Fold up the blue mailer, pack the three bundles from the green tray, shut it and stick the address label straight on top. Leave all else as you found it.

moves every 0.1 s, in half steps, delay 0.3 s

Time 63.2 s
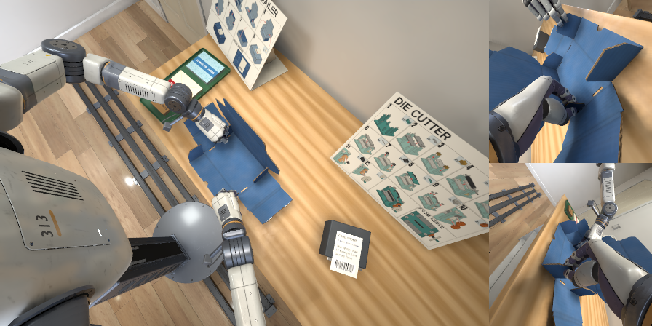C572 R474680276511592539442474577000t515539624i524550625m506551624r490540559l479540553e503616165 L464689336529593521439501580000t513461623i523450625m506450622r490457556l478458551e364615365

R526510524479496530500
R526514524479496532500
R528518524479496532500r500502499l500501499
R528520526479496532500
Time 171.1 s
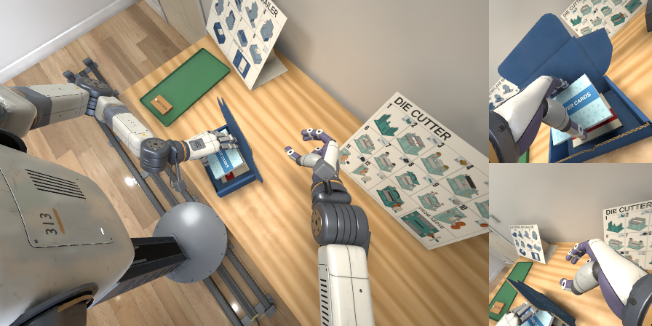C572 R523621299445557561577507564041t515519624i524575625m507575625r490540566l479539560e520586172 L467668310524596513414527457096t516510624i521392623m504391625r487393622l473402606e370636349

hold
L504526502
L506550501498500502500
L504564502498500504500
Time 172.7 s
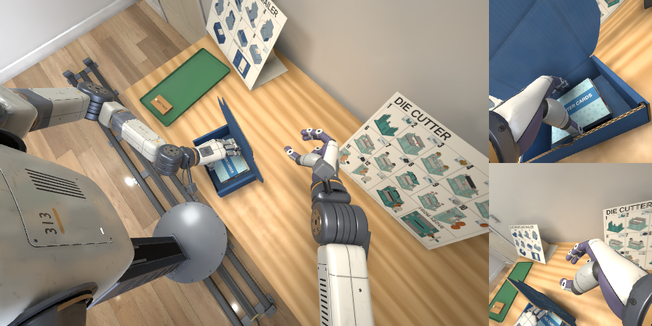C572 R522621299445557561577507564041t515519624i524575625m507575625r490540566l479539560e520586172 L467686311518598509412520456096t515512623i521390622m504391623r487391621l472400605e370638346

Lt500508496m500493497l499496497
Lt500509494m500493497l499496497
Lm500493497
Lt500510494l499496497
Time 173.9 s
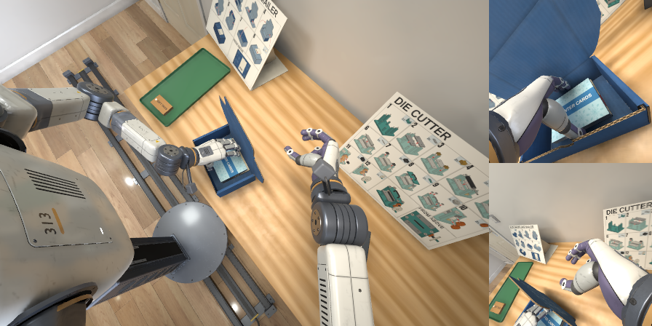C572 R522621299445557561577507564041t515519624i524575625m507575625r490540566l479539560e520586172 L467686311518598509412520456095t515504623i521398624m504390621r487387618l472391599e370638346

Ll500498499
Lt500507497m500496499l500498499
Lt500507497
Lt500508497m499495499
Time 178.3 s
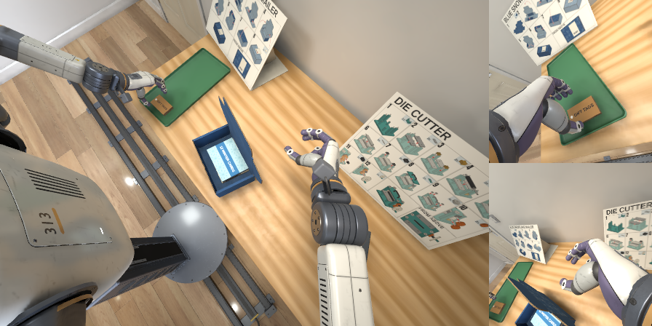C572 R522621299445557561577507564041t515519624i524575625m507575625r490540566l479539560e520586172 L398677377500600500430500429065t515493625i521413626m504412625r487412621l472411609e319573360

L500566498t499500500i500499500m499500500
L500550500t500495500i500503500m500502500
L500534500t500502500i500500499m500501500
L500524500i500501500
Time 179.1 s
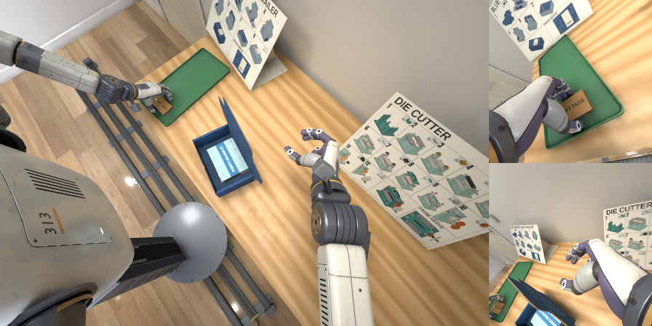C572 R522621299445557561577507564041t515519624i524575625m507575625r490540566l479539560e520586172 L398692377500600500430500429063t515492625i521414625m504414625r487413621l472411609e322585361

hold
Lt500496500m500505500r500505500l500505500
Lt500496500i500505500m500505500r500505500l500505500
Lt500496500i500505500m500505500r500505500l500505500
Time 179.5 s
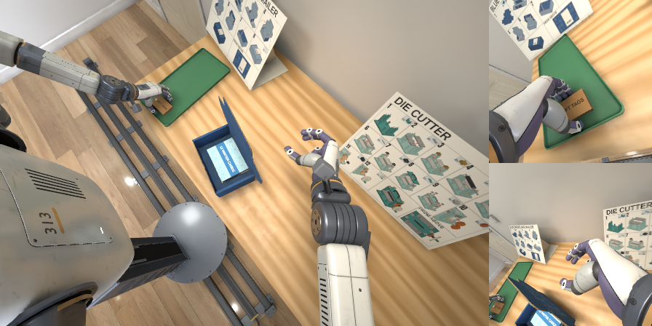C572 R522621299445557561577507564041t515519624i524575625m507575625r490540566l479539560e520586172 L398692377500600500430500429060t515491625i521416625m504416625r487415621l473414609e322585361

Lt500496500i500505500m500505500r500505500l500505500
Lt500501500i500505500m500505500r500505500l500505500
Lt500496500i500501500m500501500r500505500
Lt500490499i500503499m500501499
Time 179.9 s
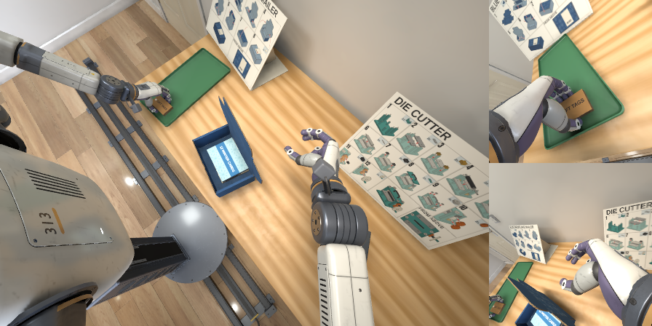C572 R522621299445557561577507564041t515519624i524575625m507575625r490540566l479539560e520586172 L398692377500600500430500429050t515487625i521422626m504422626r487422621l472421609e322585361

Lt501482498i500504499m500501499r500501500
Li500506499m500502499
Li500508499m500505499l500502500
Lt499485498i500509499
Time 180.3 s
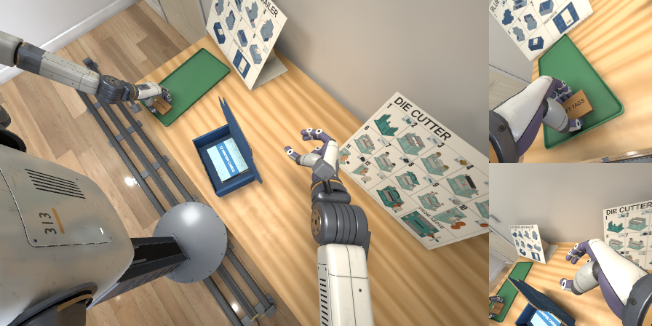C572 R522621299445557561577507564041t515519624i524575625m507575625r490540566l479539560e520586172 L398692377500600500430500429048t516487625i521423625m504423625r487425622l472425609e322585361

hold
hold
L500484500
L500466500
L502442500
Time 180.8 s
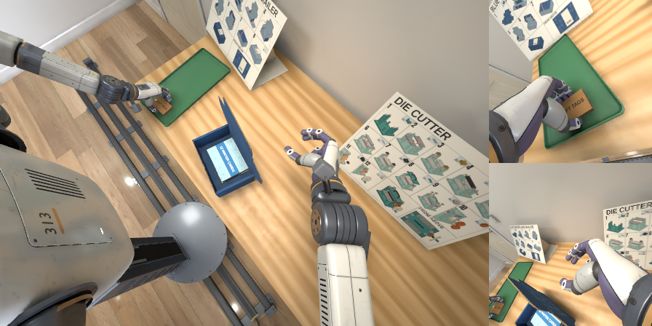C572 R522621299445557561577507564041t515519624i524575625m507575625r490540566l479539560e520586172 L398692377500600500430500429047t516485625i521423625m504423625r487423622l472427609e322585361

L507426493
L528422479500502498500
L551432461500506498500
L570452448502510498500
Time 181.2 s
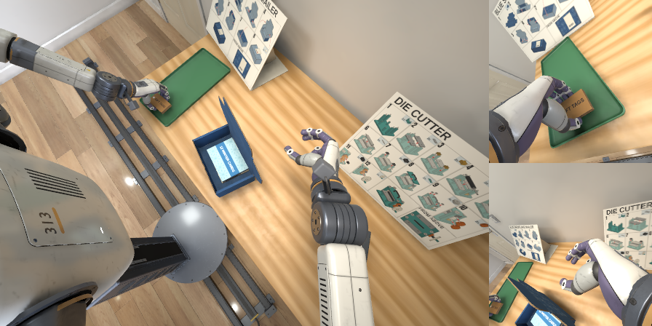C572 R522621299445557561577507564041t515519624i524575625m507575625r490540566l479539560e520586172 L398686377500600500430500429047t515485625i521423625m504423625r487423622l472427609e321580361

L581470438502512498500
L585480436502512498500
L584480434502512498500e541574514
L584478434502512496500
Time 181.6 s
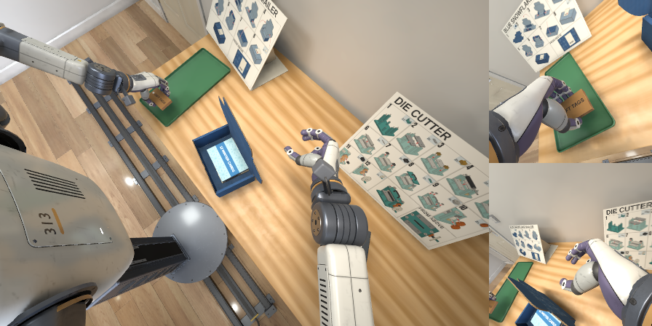C572 R522621299445557561577507564041t515519624i524575625m507575625r490540566l479539560e520586172 L407672370501600501427501431047t515485625i521423625m504423625r487423622l472427609e321577361

L586478434502512496500
L582484432502512498500
L580486429502512498500
L576492425502512496500
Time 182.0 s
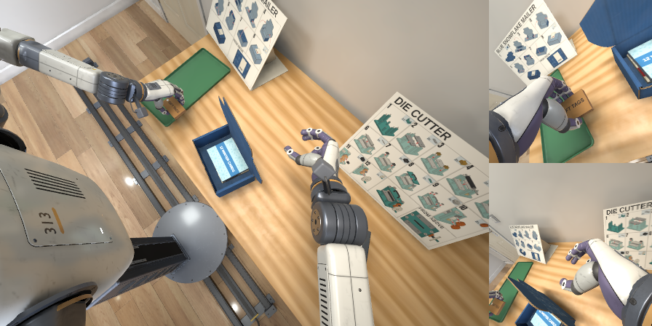C572 R522621299445557561577507564041t515519624i524575625m507575625r490540566l479539560e520586172 L426667356503600502421504438047t515485625i521423625m504423625r487423622l472427609e331595364

L571498419502512496500
L567504416502512496500e585578480
L562506414502510498500e588570478
L564508410502510498500e590568472
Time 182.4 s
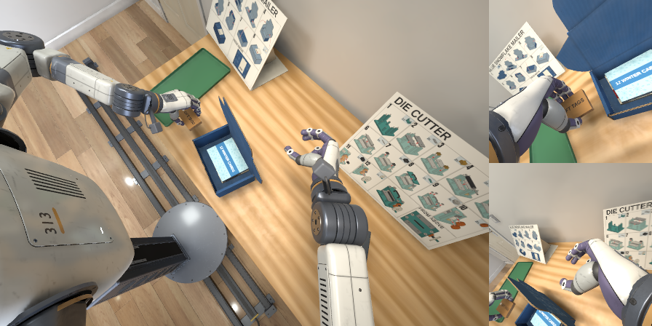C572 R522621299445557561577507564041t515519624i524575625m507575625r490540566l479539560e520586172 L442665341506600503416506445047t515485625i521423625m504423625r487423622l472427609e346613363

L562508412502512496500e585562464
L562508412502512496500e587558458
L557508417502512498500e583548458
L537504444
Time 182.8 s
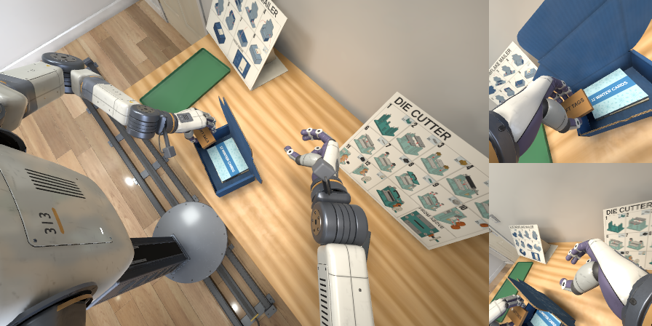C572 R522621299445557561577507564041t515519624i524575625m507575625r490540566l479539560e520586172 L454666326507600504413508451047t515485625i521423625m504423625r487423622l472427609e360624359

L514502479
L502500498500500498500
L498500502
hold
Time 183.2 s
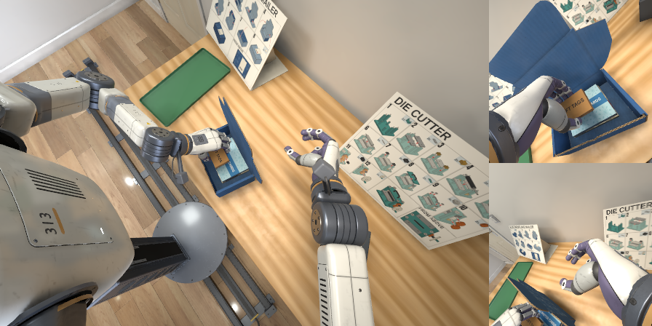C572 R523621299445557561577507564041t515519624i524575625m507575625r490540566l479539560e520586172 L465668310509600505410510458047t515485625i521423625m504423625r487423622l472427609e375633352

L502514502498500502500
L508538501497500508500
L510556503495500511500
L510556503495500511500t498485497r501503499
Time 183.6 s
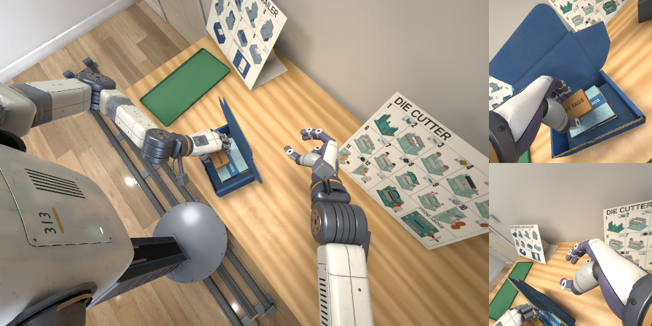C572 R522621299445557561577507564041t515519624i524575625m507575625r490540566l479539560e520586172 L465668310510599505410511458047t515485625i521423625m504423625r487423622l472427609e375633352

L506548501497500508500
L504536502497500506500
L502530500
L502524502498500502500e502500500
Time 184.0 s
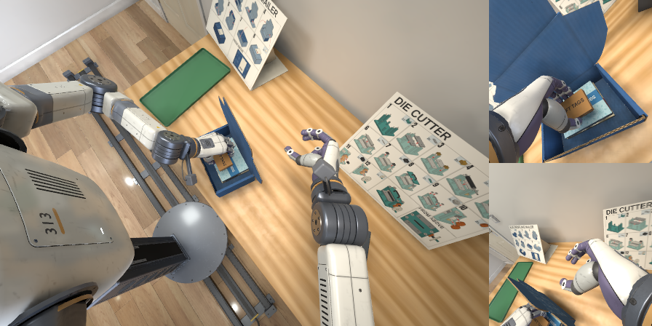C572 R522621299445557561577507564041t515519624i524575625m507575625r490540566l479539560e520586172 L466677310504600502410504458047t515485625i521423625m504423625r487423622l472427609e376635350

L500518500t500492500i500504500m500502500r500501500e504498502
Lt501500500i500499500m500501500r500501500e502498502
Lt500502500i500498500m500498500r500498500l500498500
Lt500504500i500496500m500496500r500496500l500495500
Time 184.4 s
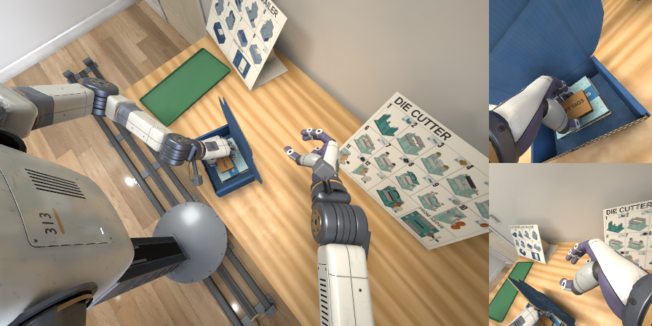C572 R522621299445557561577507564041t515519624i524575625m507575625r490540566l479539560e520586172 L467684310500600500409500458047t514486624i521424625m504423625r488423621l472427609e376636349

Lt500508500i500490500m500490500r500489500l500486500
Lt500507500i500492500r500491500l500486500
Lt500504500
Lt501500500
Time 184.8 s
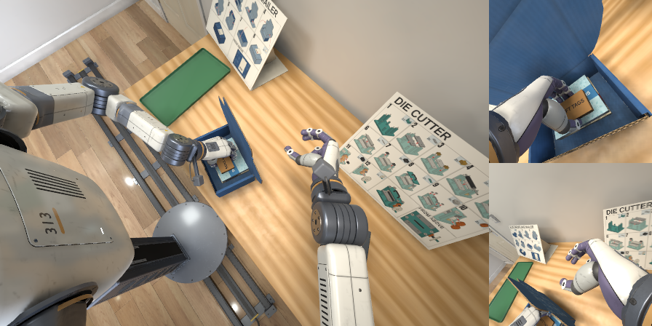C572 R522621299445557561577507564041t515519624i524575625m507575625r490540566l479539560e520586172 L467684310500600500409500458052t514488624i521421625m504421625r488422621l472425609e376636349

hold
hold
hold
hold
R492502497 L498474500502500498500
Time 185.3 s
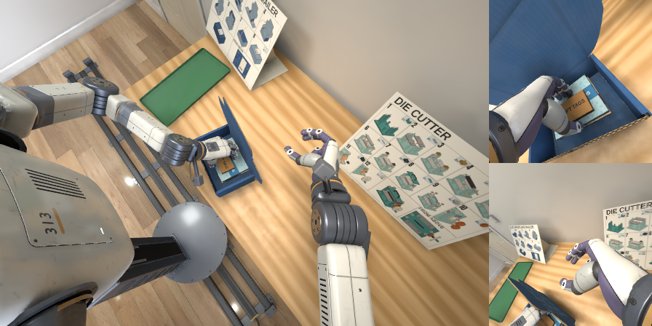C572 R522621299445557561577507564041t515519624i524575625m507575625r490540566l479539560e520586172 L467684310500600500409500458065t515494624i521414625m504413625r488413621l472411609e376636349

R485502493 L490446505503502494500
R481504490502500498500 L474424518503514492500
R481502490 L457422534503528492500
R479502492502500498500 L450424549503538492500e424414573
R479502494 L453434552505538491500e422406565
